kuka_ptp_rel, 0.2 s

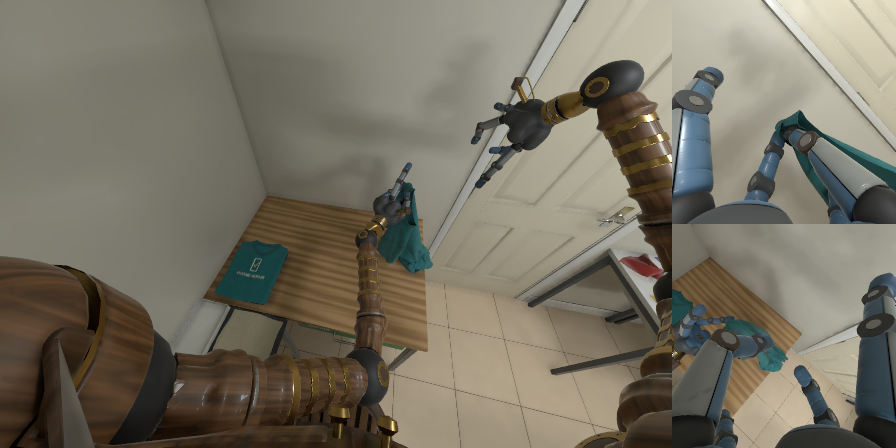R joints 53 74 -57 93 74 -84 125, 854 -340 1486, 53 33 -78, 3 -93 -37, 51, tips 0 -35 179, 138 0 164, 0 35 179, -144 0 159. L joints 104 -41 -93 85 -106 37 159, 853 -131 1280, 87 -44 22, -45 -89 0, 0, tips 0 9 183, 115 0 177, 0 -9 184, -115 0 177. Torso joints 625. Base. Head 11 49. Camera 116 9 1866, 64 12 -76, 18 -98 0

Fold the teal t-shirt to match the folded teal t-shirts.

R: PTP_REL {A1 2.34, A2 -0.99, A3 0.65, A4 3.29, A5 0.91, A6 -0.23, A7 -4.05}
R: GRIP(50.9)
L: PTP_REL {A1 -0.07, A2 0.01, A3 0.02, A4 0.05, A5 0.01, A6 -0.02, A7 0.00}
